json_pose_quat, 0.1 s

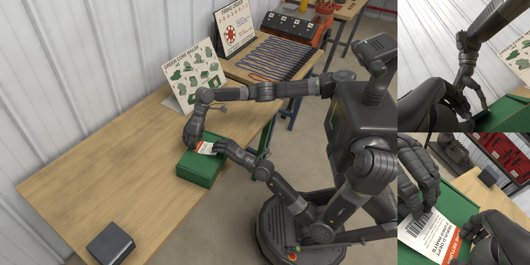R 639 -4 895, 0 1 -100, 33 94 0, 39, tips 17 20 124, 22 73 125, 4 74 125, -13 75 122, -27 77 110. L 538 29 912, 76 -37 -53, -48 22 -85, 16, tips 17 -31 124, 21 -62 126, 4 -61 126, -13 -62 122, -28 -64 109. Base. Camera 510 817 1796, 10 -70 -71, -99 -14 0
{"right": {"position": [0.639, -0.004, 0.895], "rotation": [0.002, -0.168, -0.986, -0.003], "gripper": 0.039, "thumb": [0.017, 0.020, 0.124], "index": [0.022, 0.073, 0.125], "middle": [0.004, 0.074, 0.125], "ring": [-0.013, 0.075, 0.122], "little": [-0.027, 0.077, 0.110]}, "left": {"position": [0.538, 0.029, 0.912], "rotation": [0.256, -0.468, 0.739, -0.411], "gripper": 0.016, "thumb": [0.017, -0.031, 0.124], "index": [0.021, -0.062, 0.126], "middle": [0.004, -0.061, 0.126], "ring": [-0.013, -0.062, 0.122], "little": [-0.028, -0.064, 0.109]}, "base": [0.000, 0.000, 0.000]}

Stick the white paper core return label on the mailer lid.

{"right": {"position": [0.639, -0.005, 0.890], "rotation": [0.001, -0.168, -0.986, -0.004], "gripper": 0.040, "thumb": [0.015, 0.019, 0.125], "index": [0.022, 0.074, 0.125], "middle": [0.004, 0.075, 0.125], "ring": [-0.013, 0.076, 0.122]}, "left": {"position": [0.506, 0.042, 0.912], "rotation": [0.256, -0.469, 0.739, -0.410], "gripper": 0.014, "thumb": [0.016, -0.032, 0.124], "little": [-0.028, -0.063, 0.109]}}
